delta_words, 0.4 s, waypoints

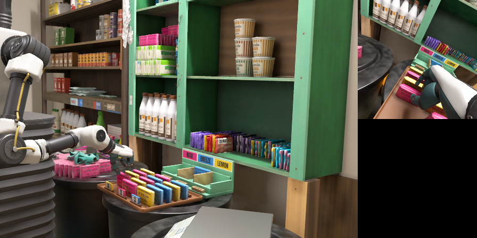R -211 370 1523, 6 94 35, 78 -26 57, 14, tips 15 26 124, 15 67 125, 7 43 74, -10 40 66, -21 39 59. Base. Camera 1087, 0 11 99, 100 -2 0

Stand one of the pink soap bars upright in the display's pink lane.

R right 1 down 14 away 1 ccw 1 close 1t500502500i500497500m500500500r500500500l500500500 B500500500
